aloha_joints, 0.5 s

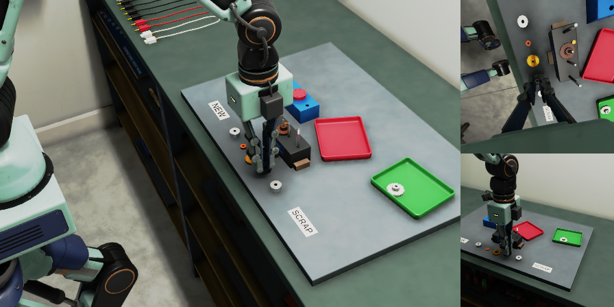R joints 18 24 -1 114 1 42 73, 443 -138 57, 0 0 -100, 100 -3 0, 10. Torso joints 282. Base. Camera 78 -808 761, 31 68 -67, 88 -47 -7
[0.306, 0.412, -0.020, 1.994, 0.012, 0.736, 1.267, 0.08, 0.282, 0.000, 0.000, 0.000]

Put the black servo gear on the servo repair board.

[0.304, 0.429, -0.022, 1.998, 0.014, 0.712, 1.266, 0.15, 0.282, 0.000, 0.000, 0.000]
